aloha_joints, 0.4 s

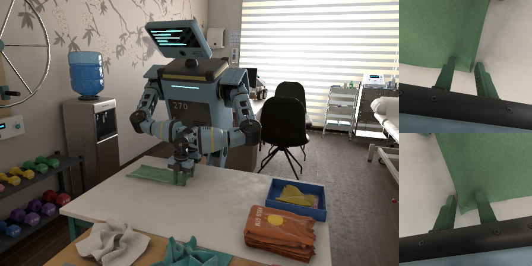R joints 77 -9 -93 84 56 -91 88, 333 132 814, 7 -3 -100, 11 -99 4, 33. L joints 77 36 -81 101 66 -83 -109, 437 148 814, -3 -6 -100, -13 99 -5, 33. Torso joints 468. Base. Camera 1487 793 1420, -85 -44 -28, -47 88 2
[1.338, 0.628, -1.411, 1.765, 1.154, -1.446, -1.900, 0.30, 1.352, -0.160, -1.619, 1.469, 0.973, -1.596, 1.534, 0.30, 0.468, 0.000, 0.000, 0.000]

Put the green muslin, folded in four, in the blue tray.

[1.334, 0.626, -1.410, 1.757, 1.158, -1.436, -1.912, 0.18, 1.350, -0.157, -1.618, 1.464, 0.977, -1.593, 1.527, 0.18, 0.467, 0.000, 0.000, 0.000]
